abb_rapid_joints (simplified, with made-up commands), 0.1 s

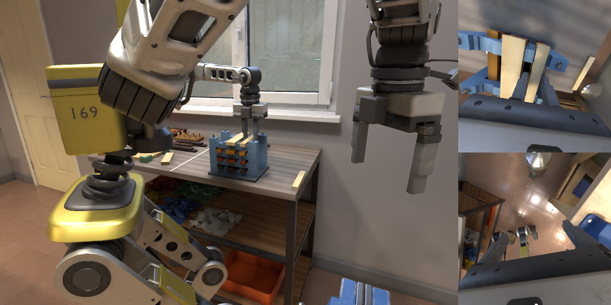R joints -33 131 29 112 -61 69 -141, 398 -284 231, 0 0 -100, 0 -100 0, 110. L joints 87 70 -92 126 -94 86 107, 346 269 137, 0 0 -100, 78 -62 0, 27. Torso joints 301. Base. Camera 86 -614 402, 19 93 -33, 98 -21 -4
T_ROB_R: MoveAbsJ [-32.7,131.1,29.1,112.3,-61.2,68.7,-141.4], v10, fine, tool0;
T_ROB_R: g_MoveTo 110.0;
T_ROB_L: MoveAbsJ [86.8,70.3,-92.5,126.0,-93.9,86.3,107.2], v10, fine, tool0;
T_ROB_L: g_MoveTo 27.4;
Set_torso [301.4];
Set_base [0.0,0.0,0.0];

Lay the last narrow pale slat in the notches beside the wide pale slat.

T_ROB_L: MoveAbsJ [87.6,70.4,-91.7,126.1,-92.8,87.4,107.2], v40, fine, tool0;
T_ROB_L: g_MoveTo 33.4;
Set_base [-0.3,0.0,0.0];
